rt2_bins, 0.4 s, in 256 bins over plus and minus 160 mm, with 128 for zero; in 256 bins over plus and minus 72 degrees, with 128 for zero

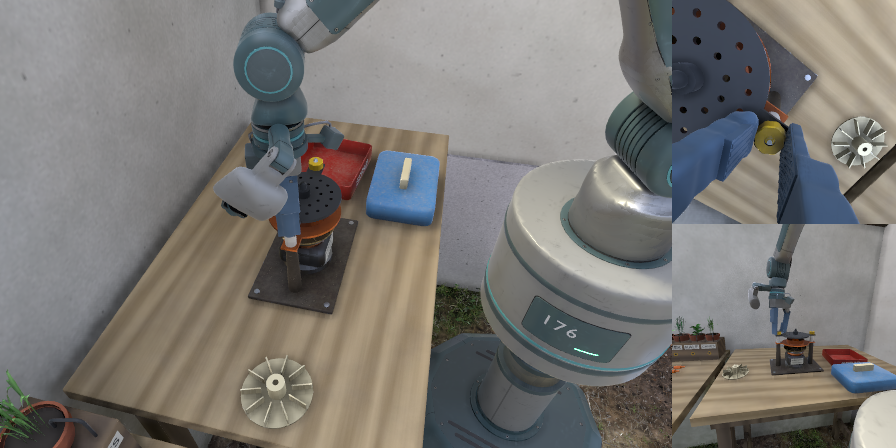R 351 -427 169, 3 3 -100, 77 64 4, 24. Base. Camera 711 -124 620, -61 -38 -69, -52 85 0

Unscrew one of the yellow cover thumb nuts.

0 120 132 128 128 127 217 255 128 128 128
